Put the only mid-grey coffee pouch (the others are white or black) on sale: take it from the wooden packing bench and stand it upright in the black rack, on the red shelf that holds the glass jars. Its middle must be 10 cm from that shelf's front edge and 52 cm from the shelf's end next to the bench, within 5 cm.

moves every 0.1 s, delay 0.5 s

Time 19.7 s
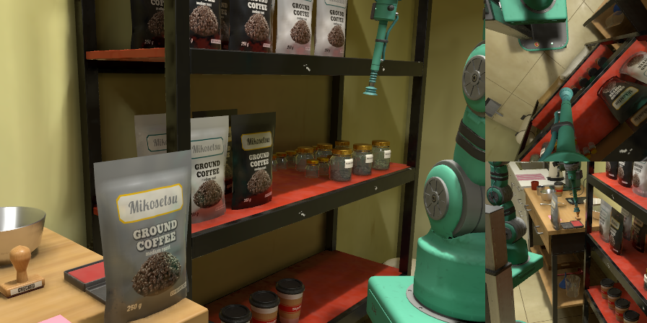C511 R572512519490599508401491488040e592452419

hold
R498500499500499499500
R496500497501497498500
R493500493502495495500
R491500490502493493500
R487501487503491491500
R485502485503489490500
R484502483504487489500
R484501482504487489500
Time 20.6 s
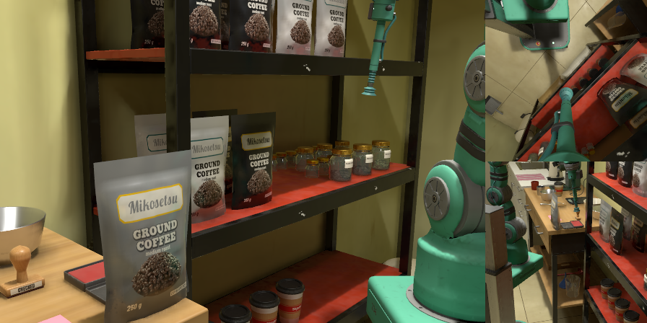C511 R570513518494599509402495483040e594452418

R485502481504487489500
R485502482504487489500
R485503481504487489500
R485503480504486489500
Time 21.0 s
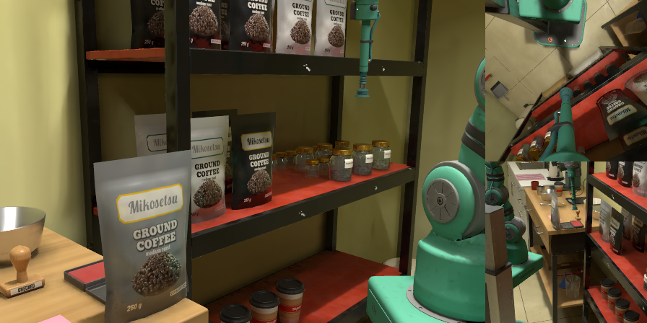C511 R564513511507599515406512467040e599453414

R486503480504486489500
R487503480504487490500
R487503480504488491500
R488504479504488491500
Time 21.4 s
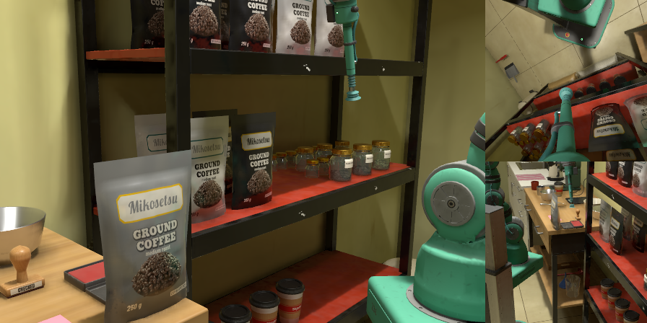C511 R558514504520595523417528453040e605453414

R488505478504487490500
R489505477505487490500
R489505477505487491500
R490504476505487491500
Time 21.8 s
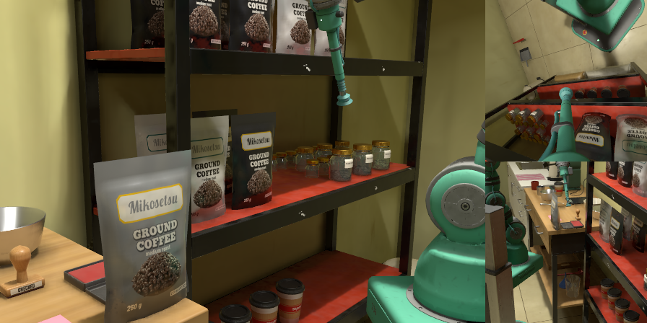C511 R552516495529589535434545440040e611454419

R490505475505487491500
R490506475505487492500
R491507474505487492500
R492507473505487491500
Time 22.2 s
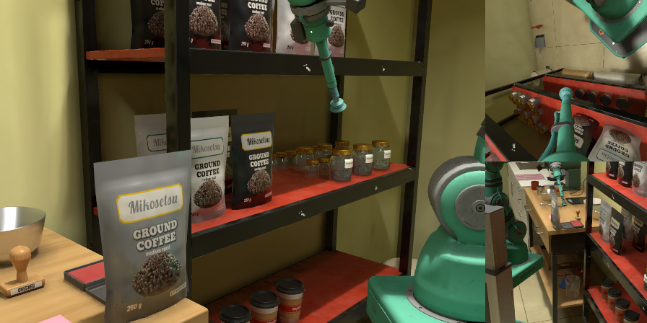C511 R546518484534579551458561433040e614454427

R491508472506486491500
R490509472506486492500
R490509472506486492500
R490510471506486492500
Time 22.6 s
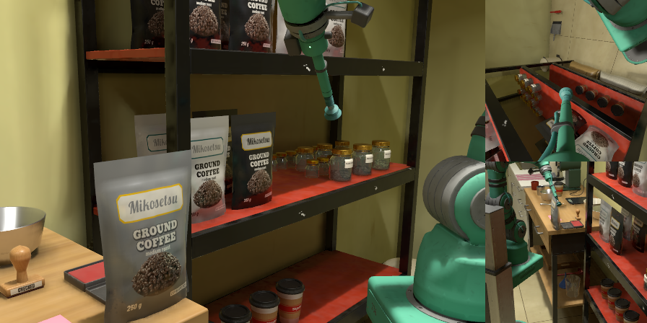C511 R542520474532571563478570433040e613454433

R490510471506486492500
R490511471506486492500
R489512471506486493500
R488513471506486493500
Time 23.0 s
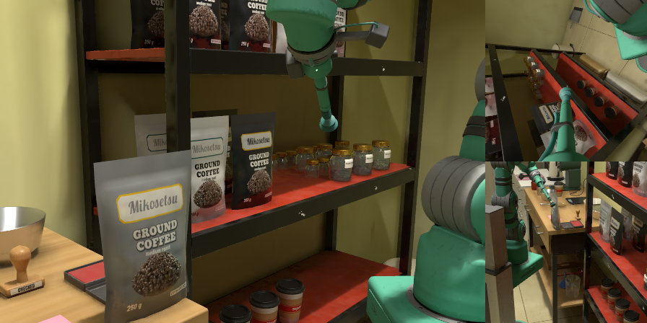C511 R538524461525559576502579438040e606453437

R487514471507486493500
R486515471507485493500
R485516472506485493500
R483517472506485493500
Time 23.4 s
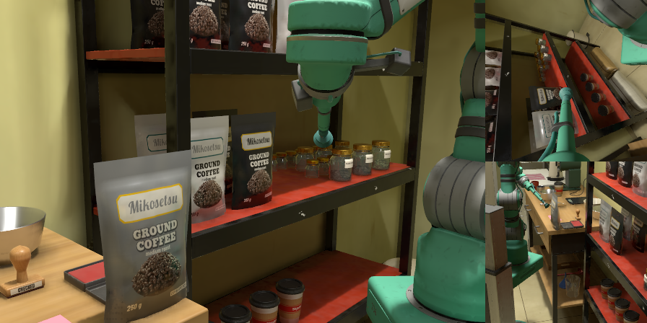C511 R533529448513548587525583450040e595452435

R482518472507485493500
R480519473507485494500
R479520474507485494500
R478521475507485493500
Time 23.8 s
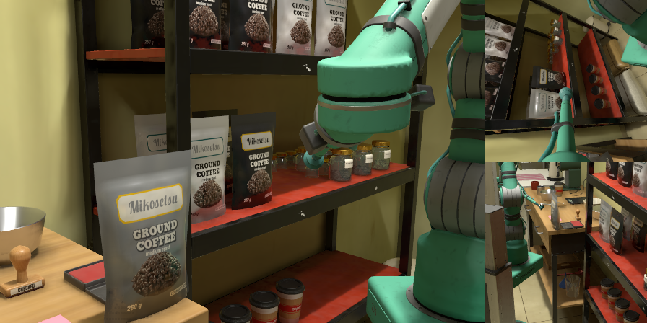C511 R527537433495536593546584470040e582454422

R476521475507485493500
R474522476506484494500
R473523477506484494500
R472523478507484494500
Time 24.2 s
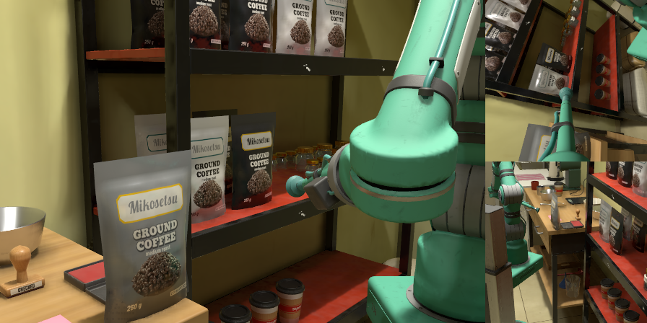C511 R519544422479527594557581489040e576458411

R469523478507484493500
R468523479507485493500
R468523481507485494500
R471521484506486494500
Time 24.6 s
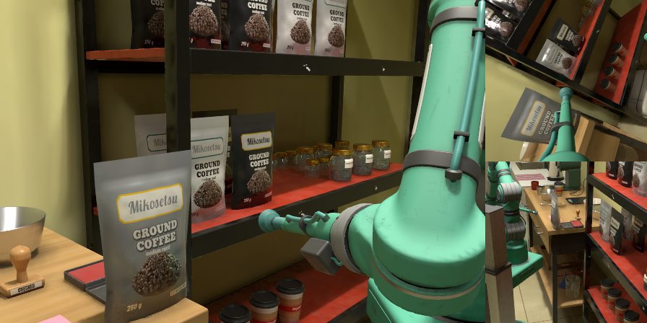C511 R508554410460520590565575513040e570465397

R476516488504489495500
R482511492503492497500
R488507495502494498500
R494503498
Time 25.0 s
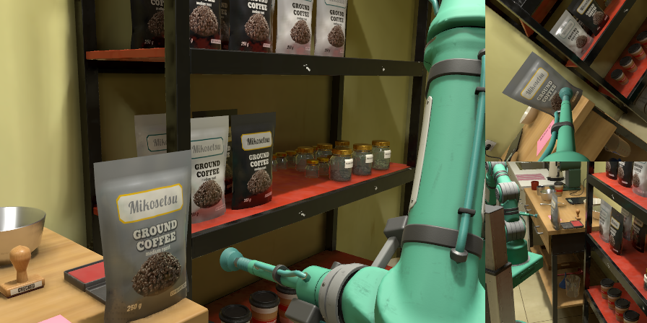C511 R492567400441514579567563539040e563475384

hold
hold
hold
hold
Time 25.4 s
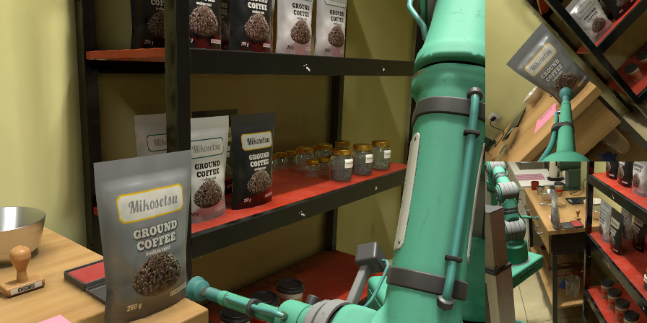C511 R484572395432513572565557550040e560479381

R500499502
R500498502
R501498502
hold
hold
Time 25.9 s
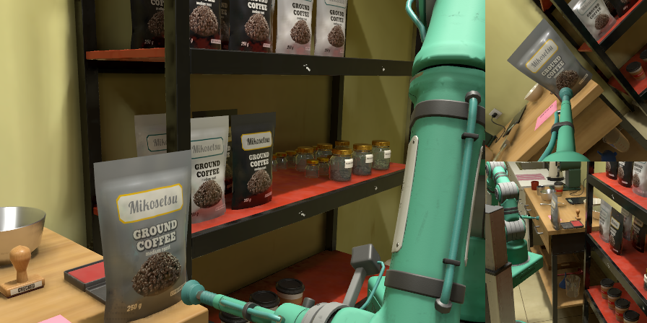C511 R483573395431514571564557551040e560478381

R499500502500500500460
R496502507500499500500
R492505513
R487506520500499499500
R482506524500498500500
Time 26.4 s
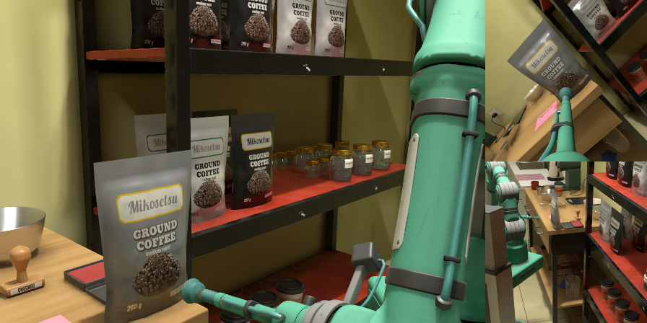C511 R483572395431514571564557551040e561478382

R483504522500498500500
R486501517
R489499512500499500500
R492499509
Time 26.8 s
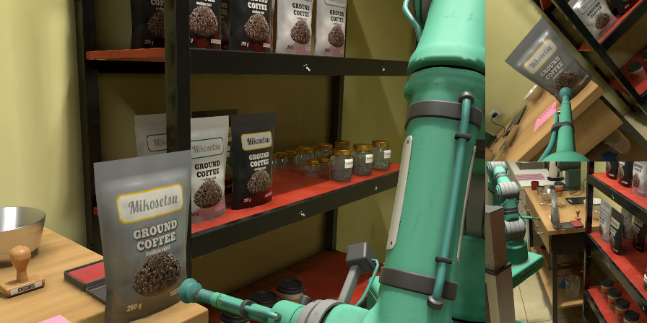C511 R481574399431514571564557552000e558478384

R494500507
R495500505
R496499505
R496499505
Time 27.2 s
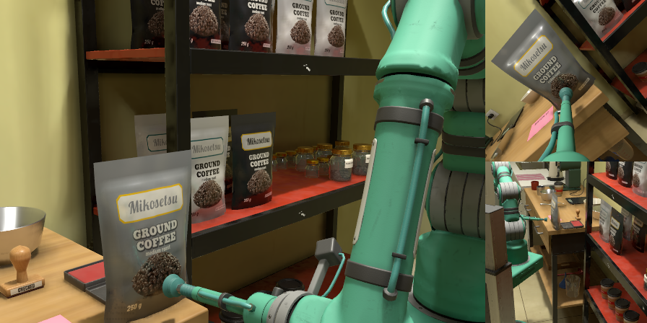C511 R474576408429514570563557553000e554478388

hold
R499499501
hold
hold
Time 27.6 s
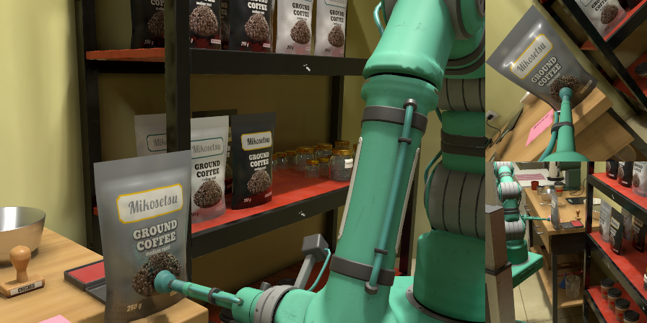C511 R471576410429514569563557553000e553479389

hold
hold
R498499501
hold
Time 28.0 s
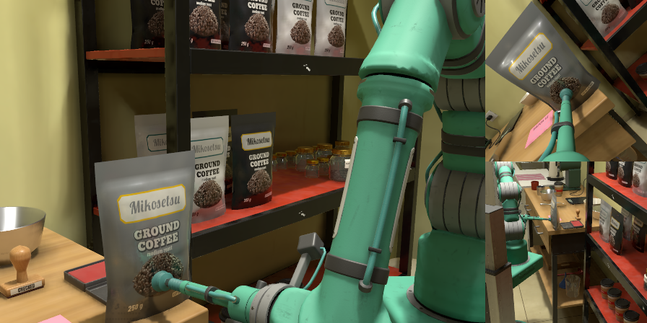C511 R471576411429514569563557553000e553478390

hold
hold
R499495500
R499489500
R500483500
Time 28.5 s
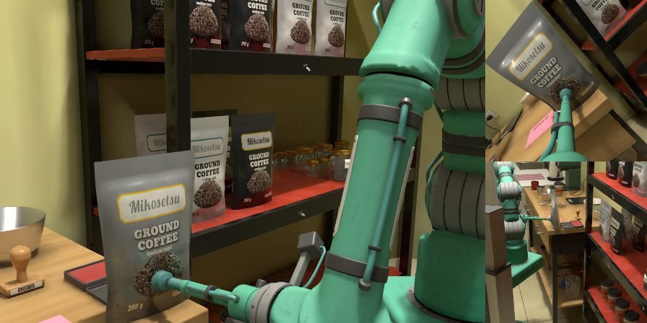C511 R470576411429514569563557553000e553478390

R501479500
R501482500
R500486500
Re501494499
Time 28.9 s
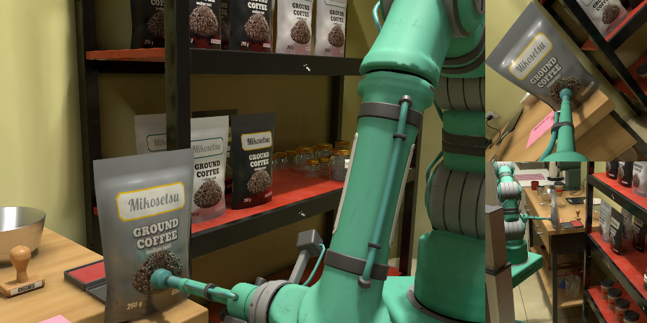C511 R470574411429514569563557553000e553478390

hold
R499500501
hold
R500499502
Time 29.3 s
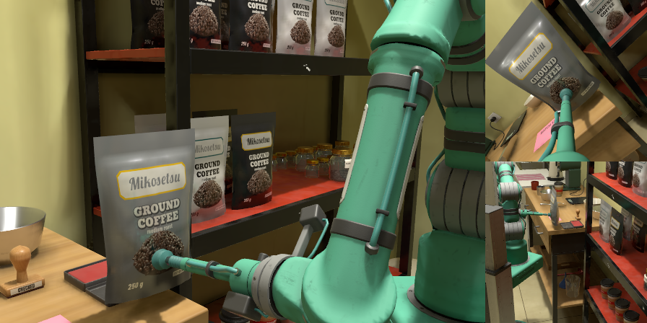C511 R471566410429514569563557553000e557472395

R504499506499502500500
R509499512499504499500
R515499520498506498500
R522499528496508497500
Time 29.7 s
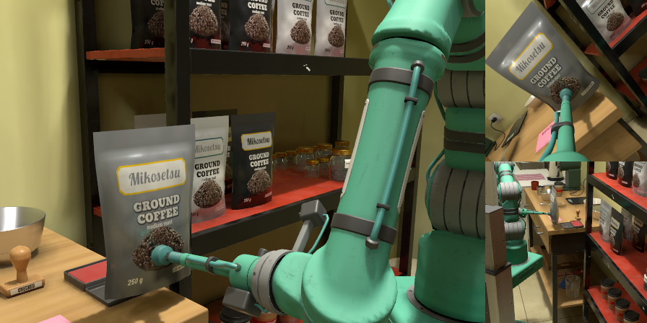C511 R471566410429514569563557553000e557472394

R529499535495511496500
R532499540495513495500
R534501542494513495500
R535502542493513496500
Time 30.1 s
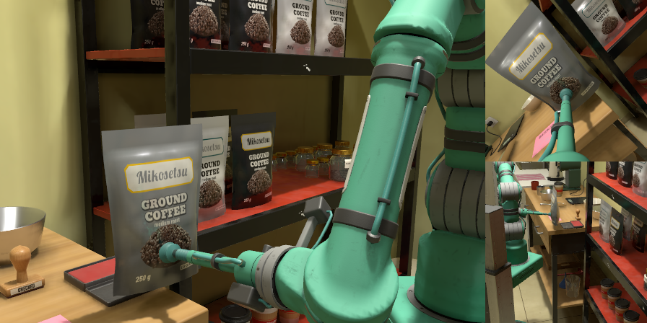C511 R474566414432516572566557550000e558471395

R534503543492514496500
R533504543491514495500
R532506543490514495500e520488527
R531508543489514495500e522490526
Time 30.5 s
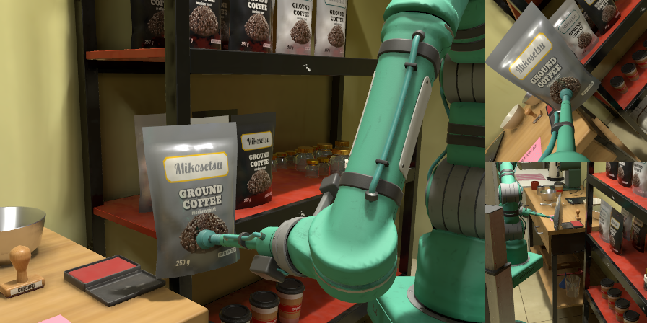C511 R490566432448527581577555531000e566464407

R529509541488513496500
R528509539488512497500
R525508535489511497500
R523507532489510498500
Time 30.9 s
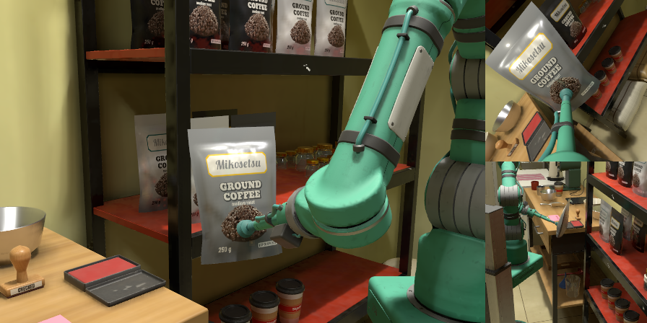C511 R503568448465541585584553509000e573460417

R522506529490508498500
R520504527491507499500e530503504
R519503525492507499500
R519502523492506499500
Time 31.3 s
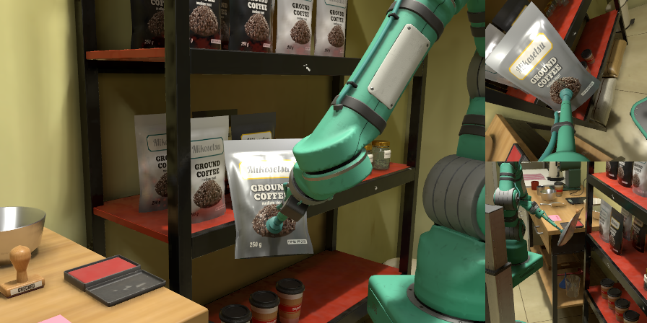C511 R518573467486560579586546480000e589455431

R519501522492505500500
R519501521493504500500
R519500521493504500500
R518499521493504500500
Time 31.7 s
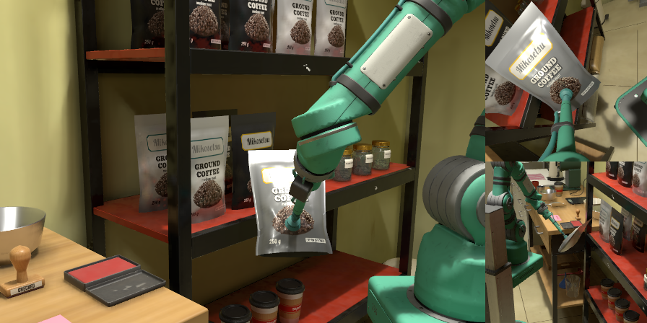C511 R528575479496572569584540463000e602456433

R518498520494503499500
R518498520495501499500
R518497520495501499500
R519496521495501500500
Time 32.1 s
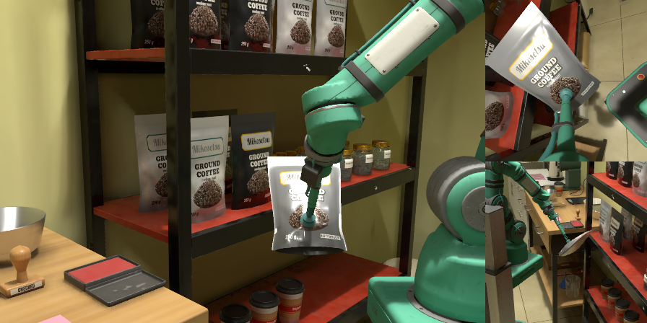C511 R537576489500581559581535452000e611457427

R519495522496500500500e494502482
R519494523497498499500
R518493523497497499500
R518492525498496499500
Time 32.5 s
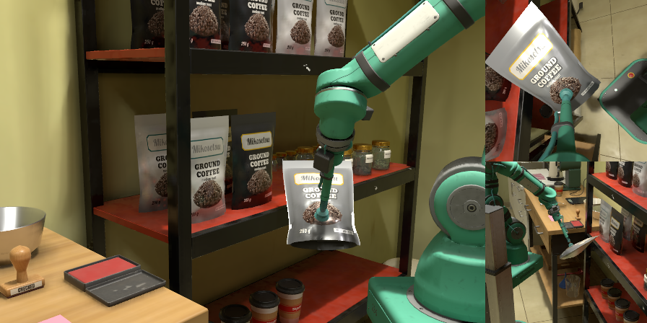C511 R545576497502587550580529447000e613457419

R518491527500493499500
R518489529501491499500
R517488530502491499500
R513488530504490499500
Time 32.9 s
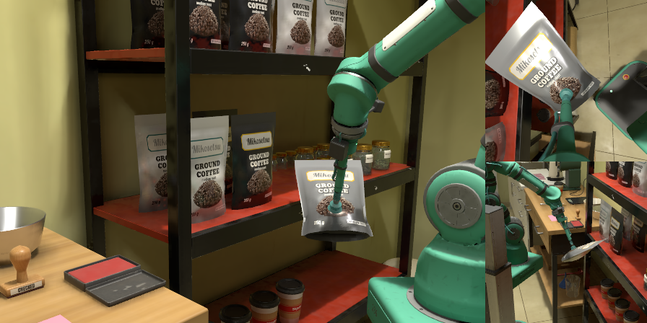C511 R554574507500590544581526447000e608456412

R510488529505490500500
R508487529505490500500
R505488530505490500500
R501489529506490501500
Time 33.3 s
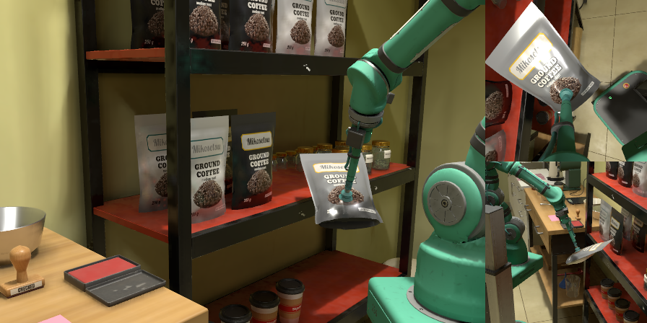C511 R562570519494590543586526457000e600455410

R499489529507490502500
R496489530508490502500
R493490532509491503500
R490490532510491503500
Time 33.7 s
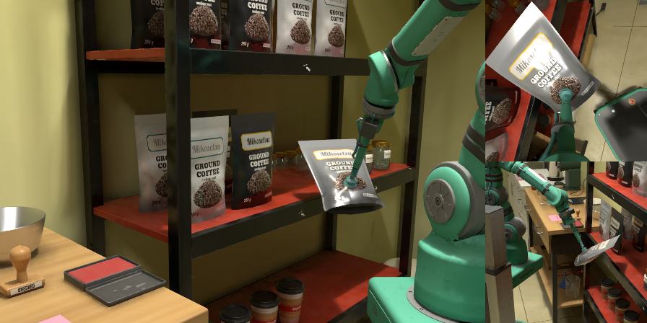C511 R566566530487587547591529471000e596454412

R488491531510491504500
R486493529510492505500
R485494528510493506500
R484495526511493506500
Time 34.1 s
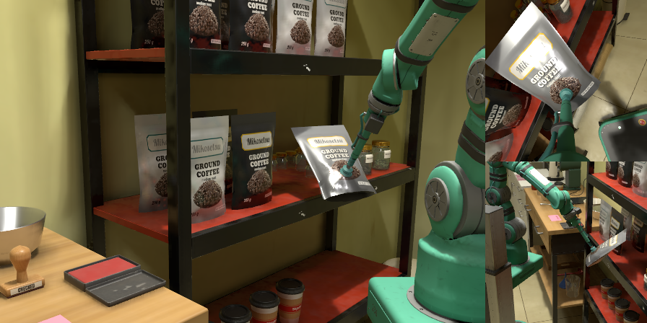C511 R565561543477582553593534488000e592453419

R484497525511493507500
R484499523511493507500
R485500521511494507500
R486501518510495508500
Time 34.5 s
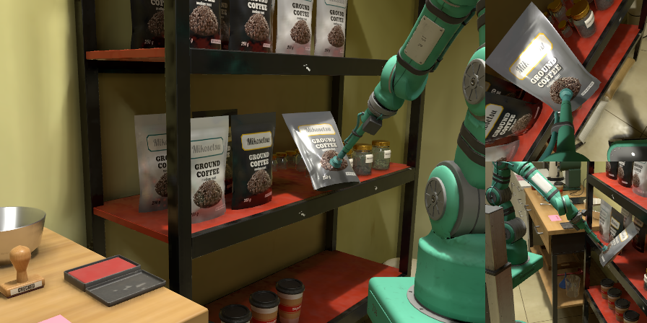C511 R560558557464571560591541506000e591455427

R487502516509495508500
R489503514508496507500
R490504512508496506500
R491504510508496506500
